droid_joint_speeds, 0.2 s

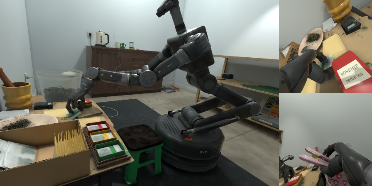R joints 61 27 -25 57 -30 42 116, 752 -178 160, 31 92 -24, 79 -11 61, 35, tips 12 21 124, 24 71 125, 6 70 125, -10 41 61, -22 40 55. L joints 77 2 -15 47 -13 -70 49, 788 223 28, -3 -3 -100, -81 -58 4, 36, tips 15 -21 124, 24 -73 125, 6 -73 125, -10 -40 66, -22 -39 59. Torso joints 21. Base. Camera 538 1031 379, -11 -95 -28, -99 9 8

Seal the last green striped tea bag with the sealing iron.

[0.00, 0.00, 0.00, 0.00, 0.00, 0.00, 0.00, 0.79, 0.000, 0.000, 0.000, 0.000, 0.000, 0.000, 0.000, 0.000, 0.000, 0.000, 0.000, 0.000, 0.000, 0.000, 0.000, 0.05, 0.01, 0.01, -0.10, 0.01, 0.06, -0.01, 0.71, 0.000, -0.010, 0.000, 0.001, 0.014, 0.002, 0.000, 0.018, 0.002, 0.001, 0.001, 0.006, 0.000, 0.000, 0.000, 0.000, 0.000, 0.000, 0.00]
